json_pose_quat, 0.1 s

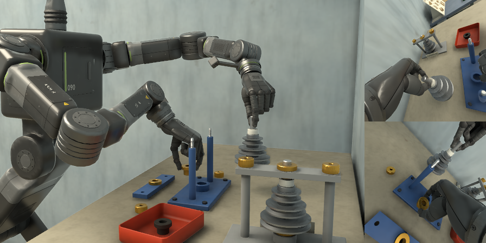R 416 21 872, 2 0 -100, 98 17 2, 20, tips 15 22 124, 15 69 125, 7 45 63, -11 43 56, -22 42 51. L 586 66 998, 4 -8 -100, -49 87 -9, 1, tips 17 -37 124, 16 -60 125, 7 -45 63, -10 -43 56, -22 -42 51. Base. Camera 781 -1010 1168, -34 93 -15, 94 35 -1
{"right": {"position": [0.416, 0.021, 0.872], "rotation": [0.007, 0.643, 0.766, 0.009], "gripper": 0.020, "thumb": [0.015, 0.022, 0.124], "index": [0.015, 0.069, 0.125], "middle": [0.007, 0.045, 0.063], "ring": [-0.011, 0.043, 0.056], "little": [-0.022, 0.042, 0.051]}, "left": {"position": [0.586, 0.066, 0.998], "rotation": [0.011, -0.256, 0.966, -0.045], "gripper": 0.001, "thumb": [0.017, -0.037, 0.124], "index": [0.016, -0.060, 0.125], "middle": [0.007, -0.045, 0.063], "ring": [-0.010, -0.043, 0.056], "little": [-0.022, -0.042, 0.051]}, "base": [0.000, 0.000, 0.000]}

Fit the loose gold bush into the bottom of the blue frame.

{"right": {"position": [0.442, 0.009, 0.874], "rotation": [0.009, 0.663, 0.748, 0.012], "gripper": 0.005, "thumb": [0.016, 0.041, 0.119], "index": [0.017, 0.051, 0.120], "middle": [0.007, 0.045, 0.062]}, "left": {"position": [0.586, 0.066, 1.004], "rotation": [0.011, -0.256, 0.966, -0.046], "gripper": 0.000, "thumb": [0.022, -0.078, 0.099], "index": [0.025, -0.021, 0.100], "middle": [0.007, -0.045, 0.062]}}
